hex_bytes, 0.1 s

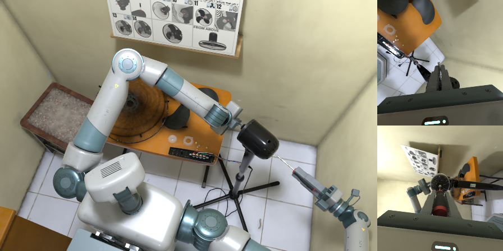R 376 1265 408, -69 3 72, -1 100 -5, 30. L 163 1278 635, 39 86 33, 62 -50 61, 7. Base. Camera 2259, -3 90 44, 100 3 0

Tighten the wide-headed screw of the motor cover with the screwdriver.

8008008008027FCA8BFFF800800800800800800FF9800800800
